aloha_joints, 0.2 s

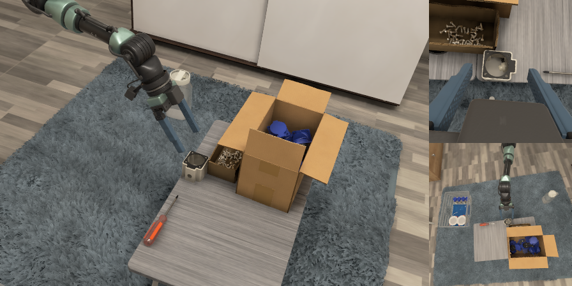R joints -61 13 76 85 -5 -56 -14, 547 -19 364, 55 -2 -84, -4 -100 0, 74. Torso joints 277. Camera 848 -829 1122, -21 72 -66, 93 35 9
[-1.070, 0.232, 1.328, 1.483, -0.094, -0.976, -0.242, 0.92, 0.277]

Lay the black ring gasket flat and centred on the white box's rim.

[-1.288, 0.059, 1.383, 1.609, -0.023, -1.044, -0.062, 0.92, 0.277]
